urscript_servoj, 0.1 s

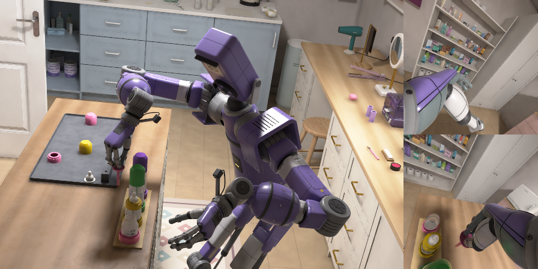R joints 122 40 -83 117 69 -77 57, 497 -49 225, 0 -1 -100, 93 37 -1, 5, tips 15 34 124, 24 52 126, 6 55 126, -10 43 56. L joints 2 72 30 132 27 -57 131, 514 382 256, 82 -39 -42, -43 -90 0, 80, tips 15 1 124, 24 -94 126, 7 -95 125, -10 -41 66. Torso joints 439. Base. Camera 1104 1381 1155, -48 -75 -46, -86 50 10
servoj([2.1353, 0.6995, -1.4549, 2.0367, 1.2115, -1.3487, 0.9994]) # right
rq_move(243) # right
set_thumb([0.015, 0.034, 0.124]) # right
set_index([0.024, 0.052, 0.126]) # right
set_middle([0.006, 0.055, 0.126]) # right
set_ring([-0.010, 0.043, 0.056]) # right
servoj([0.0289, 1.2583, 0.5191, 2.3028, 0.4664, -1.0030, 2.2893]) # left
rq_move(42) # left
set_thumb([0.015, 0.001, 0.124]) # left
set_index([0.024, -0.094, 0.126]) # left
set_middle([0.007, -0.095, 0.125]) # left
set_ring([-0.010, -0.041, 0.066]) # left
set_torso([0.439])
set_base([0.000, 0.000, 0.0000])

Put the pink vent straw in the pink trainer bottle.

servoj([2.1126, 0.5646, -1.4667, 1.9499, 1.1973, -1.2891, 0.9524]) # right
rq_move(255) # right
set_thumb([0.016, 0.047, 0.119]) # right
set_index([0.023, 0.046, 0.124]) # right
set_middle([0.006, 0.047, 0.122]) # right
servoj([0.0278, 1.2565, 0.5215, 2.3027, 0.4680, -1.0012, 2.2868]) # left
rq_move(41) # left
set_thumb([0.014, 0.001, 0.124]) # left
set_index([0.024, -0.095, 0.126]) # left
